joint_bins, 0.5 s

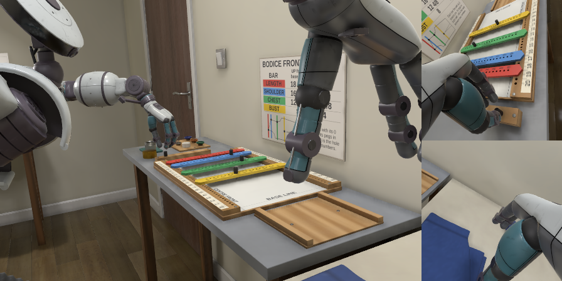R joints 65 137 -45 104 -34 42 150, 479 -710 268, 0 0 -100, 100 0 0, 119, tips 21 -14 152, 30 130 154, 6 130 155. L joints 114 97 -76 127 107 -55 -26, 535 399 68, 1 0 -100, -63 77 -1, 17, tips 22 -39 153, 29 -77 155, 6 -77 155. Torso joints 277. Camera 224 -984 363, 34 92 -20, 93 -36 -6

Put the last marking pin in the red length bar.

128 128 128 128 128 128 128 255 128 128 128 128 128 128 128 128 128 126 128 126 128 127 131 127 37 128 128 128 128 128 128 128 128 128 128
